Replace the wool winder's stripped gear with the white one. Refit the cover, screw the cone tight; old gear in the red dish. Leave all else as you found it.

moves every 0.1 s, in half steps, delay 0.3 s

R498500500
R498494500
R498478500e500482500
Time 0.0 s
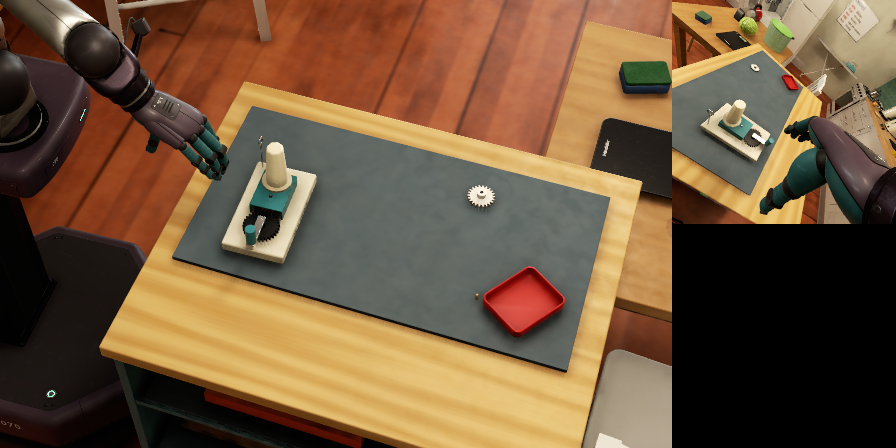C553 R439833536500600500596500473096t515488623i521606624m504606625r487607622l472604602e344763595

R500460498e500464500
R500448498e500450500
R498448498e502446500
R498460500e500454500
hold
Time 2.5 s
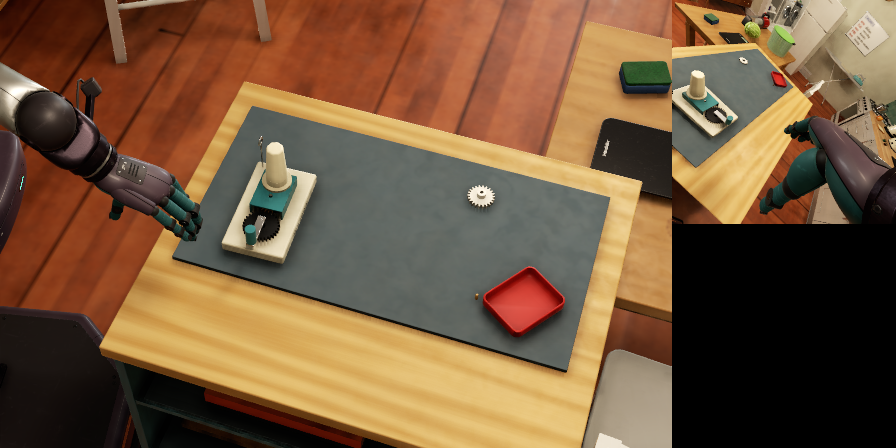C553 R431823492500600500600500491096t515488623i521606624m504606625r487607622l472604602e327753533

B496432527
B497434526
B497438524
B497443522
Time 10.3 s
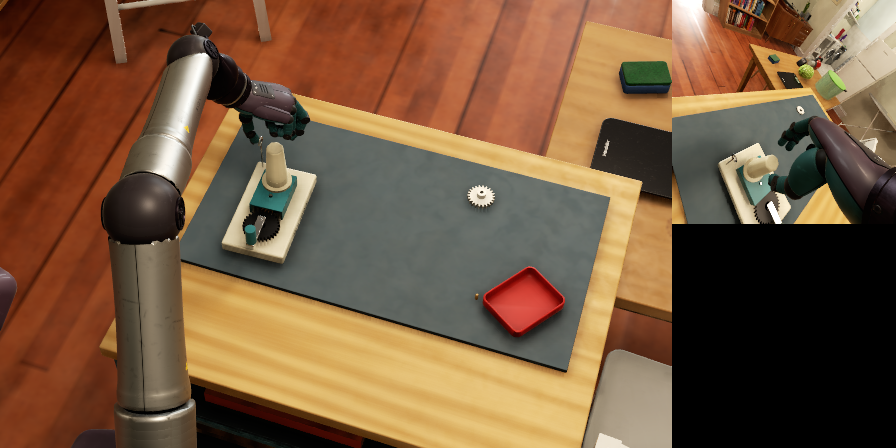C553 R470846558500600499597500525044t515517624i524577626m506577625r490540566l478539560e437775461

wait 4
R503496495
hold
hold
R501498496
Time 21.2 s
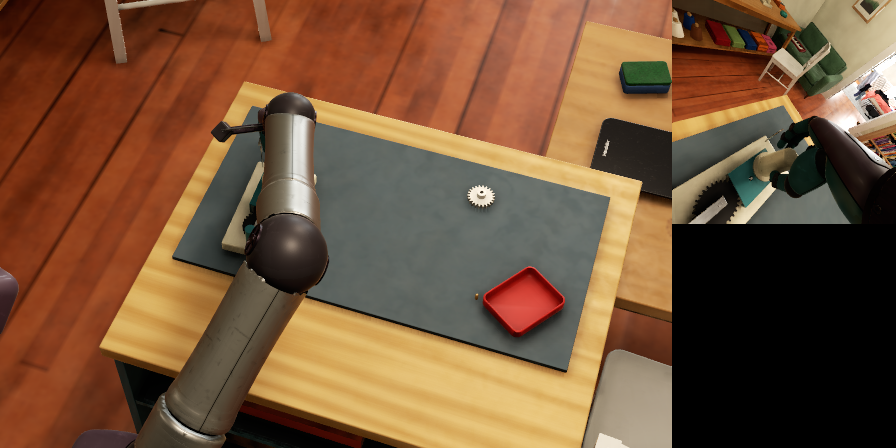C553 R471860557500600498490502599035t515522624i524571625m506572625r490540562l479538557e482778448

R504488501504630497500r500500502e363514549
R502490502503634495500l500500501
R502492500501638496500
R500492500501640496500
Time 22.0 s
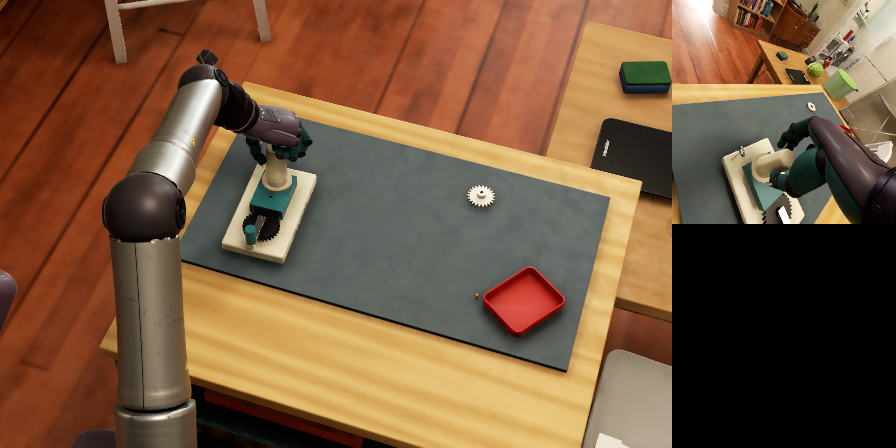C553 R472858557499600501599501511035t515522624i524572625m506572625r490541566l479539560e435780466

R497500496498592500500t500505500i500497500m500496500
R499500494498566500500
R498500492498540500500i500497500
Rt500504500i500497500m500496500
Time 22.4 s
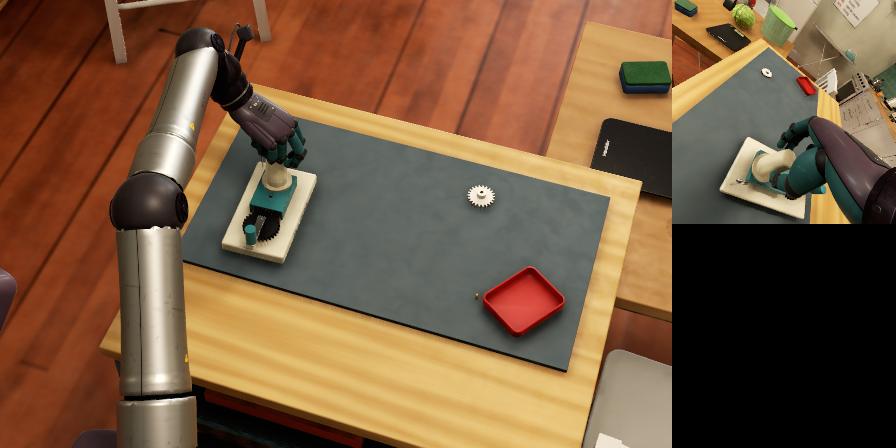C553 R472858558500600501586501450033t515523624i524571625m506571625r490541566l479539560e436800480

R499500494t500499500i500497500
Ri500497500m500501500
Rt500505499i499500500m500499499
Rt501521494i499494498m500492497r500500498l500501498
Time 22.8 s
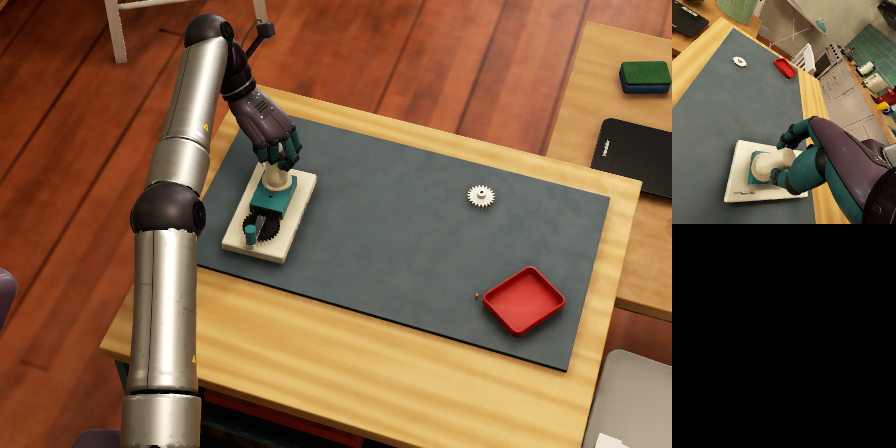C553 R471858557500600500577500436027t515526625i524568625m506568625r490541566l479539560e439808484

Rt502527492i498490497m500488496r500500497l501500497
R502498498500478500500t502524492i499489497l501500497
R504498497500450500500t502525492i499488497m499488496r500500497l501501497
R501498496502422500500t502527490i499487496m499486495r500500497l501500497e469382441
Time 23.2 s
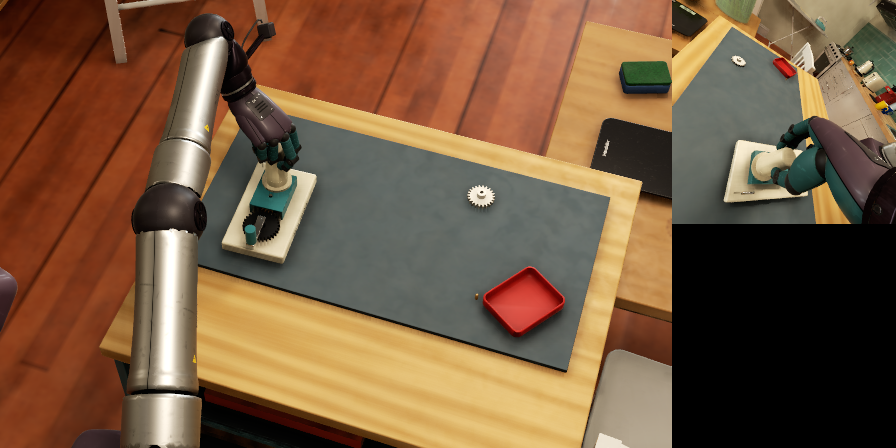C553 R471858557500600500576500435024t515528624i523567625m506567625r490541564l479539558e439809485

R501498496502402500500l500500498
R501498496502388500500i498489496m500488495r500500497l500500498
R501498496500380500500t503526491i498490497m500489496l500500498
R501498496502378500500
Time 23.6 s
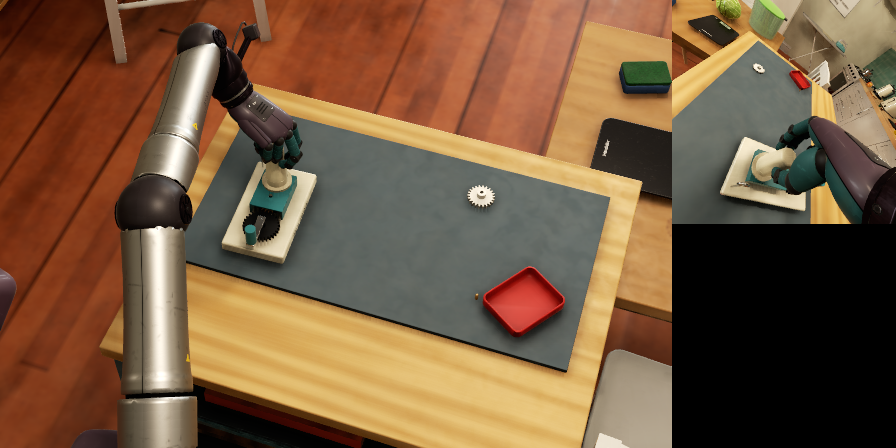C553 R471858557500600500594500465023t515528624i524565625m506566625r491540560l479539555e435793477

R502498498502376498500r499501498l500501498
R502500498502376498500t503524491
R502500498502376500500t502523492i499491497m500490496
R504500497502376500500t502522493i499491498m500491497r500501499l500501499
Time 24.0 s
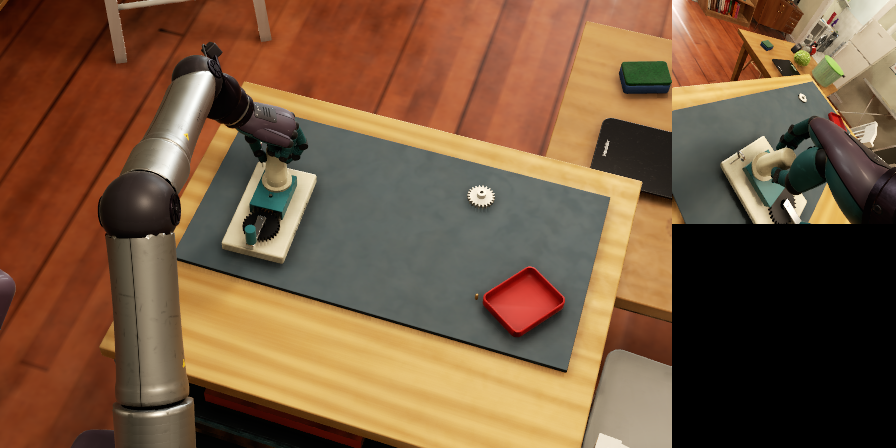C553 R471858557499600500595501532023t515527624i523565625m506566625r490541558l479540553e437776462

R502500498502378500500
R502502498502380500500t501523493r500501499
R502502498502380500500r500501499e677532465
R502502500502378502500
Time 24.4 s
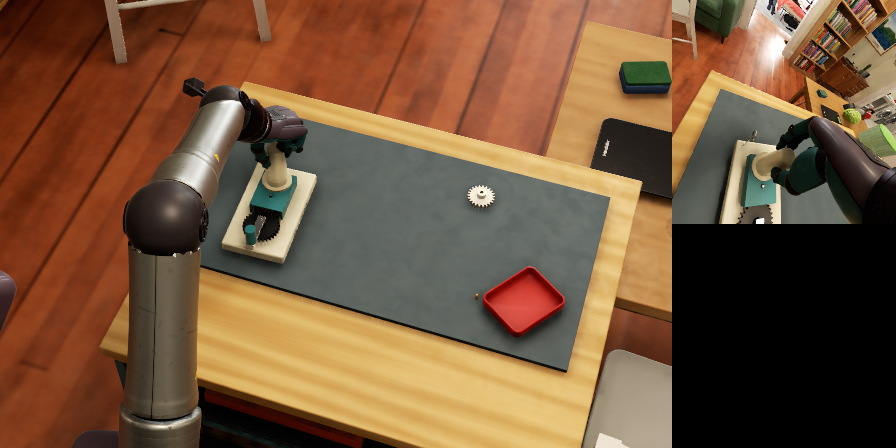C553 R471858557500600499552501585024t516527624i524566625m506566625r490542556l478541551e450769452

R504500499503378504500
R504498499503376504500t502522493
R504498499501376506500
R504498499501376506500
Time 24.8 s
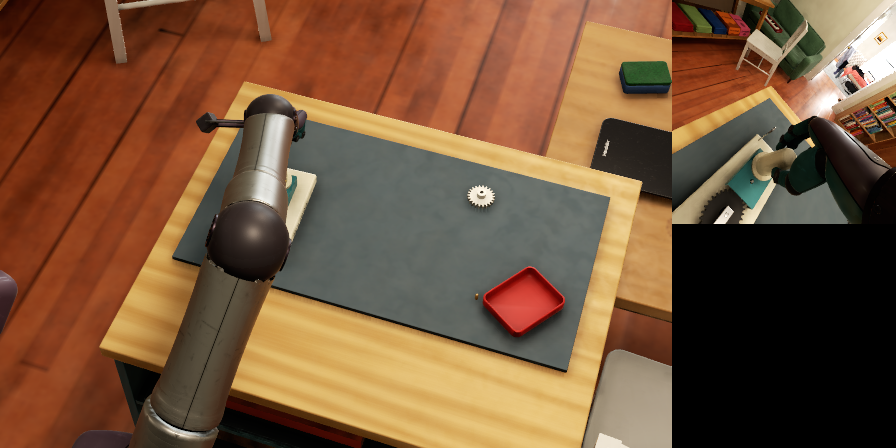C553 R471858557502600499487501599024t515527624i524565625m506566625r490543556l478541551e478776447

R504498499501376504500
R504500499501380504500t501517495i499494498m500494498
R502500498501408504500t500506499i500498499m500498499
R502500498499440504500t499499500i500501500m500501500
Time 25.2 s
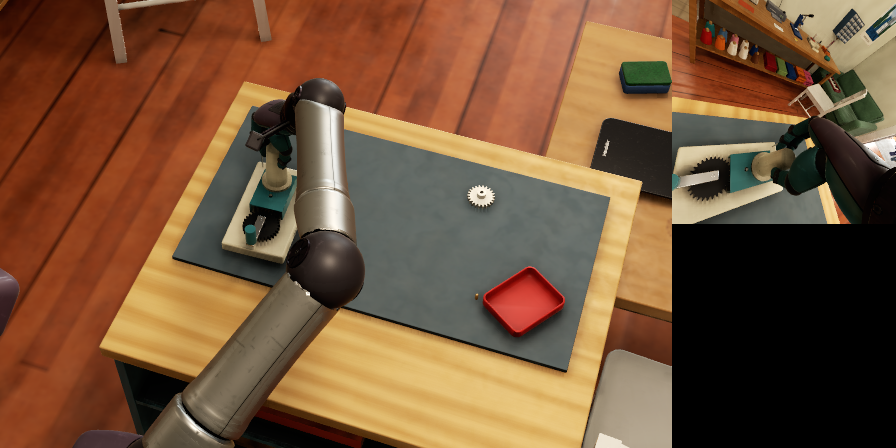C553 R471858557502600500427501568024t516527624i524565625m506566625r490543556l478541551e495795453

Rt498497500i500503500m500504500
R502500498498494502500t498496500i500504500m500505500
R502500498498540500500
R502498498498584500500m500501500
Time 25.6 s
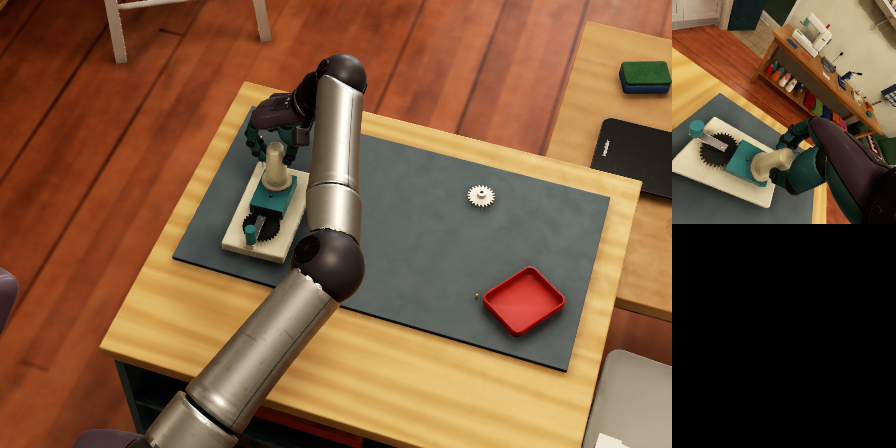C553 R471858557500600501405500532028t517524625i524567625m506567625r490543556l478541551e493806463

R501498496500618500500m500501500r500498503l501498502
R501498494500632502500i500501501r500498506l501498505
R501502496502638502500r500499504l500499504
R501502496502638502500r500501505l500499503
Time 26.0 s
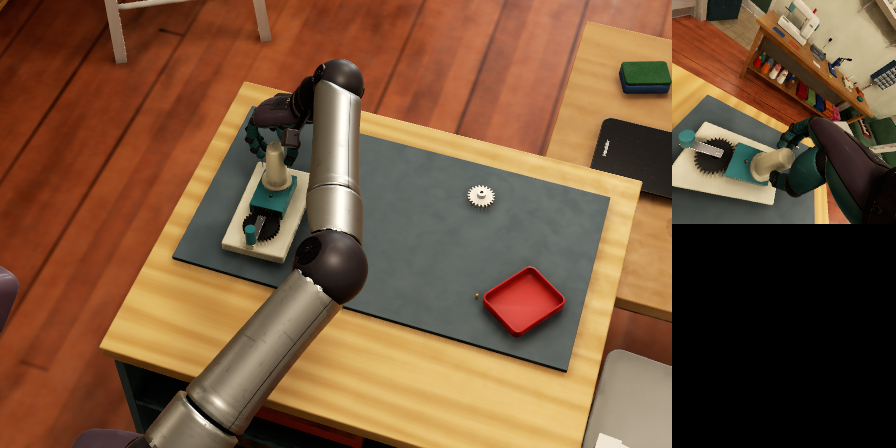C553 R471858557501600500422501562034t516522625i524570625m506571625r490542556l478541551e495798455

R502500498502634502500r500500505l500500502
R504496497502628502500r500499505e324410508
R504492499504626499500l500500502
R504490499504626499500
